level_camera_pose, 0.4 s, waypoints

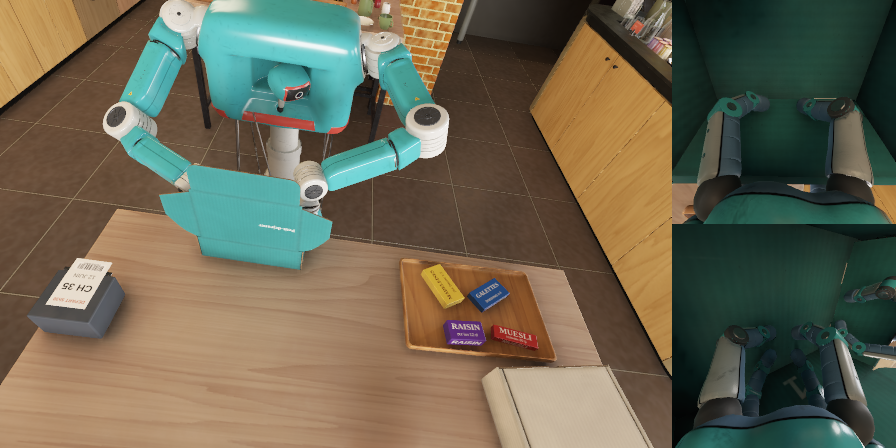R -122 762 591, 56 83 -4, 54 -40 -74, 28, tips 0 -21 123, 20 0 124, 0 20 124, -21 0 124. L 7 761 600, -2 100 0, -64 -1 76, 36, tips 0 27 122, 30 0 122, 0 -22 121, -22 0 121. Base. Camera 1636, 10 75 66, 99 -13 0
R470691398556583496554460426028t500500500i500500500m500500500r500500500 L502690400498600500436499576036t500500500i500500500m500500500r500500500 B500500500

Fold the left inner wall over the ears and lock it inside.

R470693398556583497554461425036t500492503r497500501 L504692400499600501435499576000t500482493i468500485m500524487r525500486
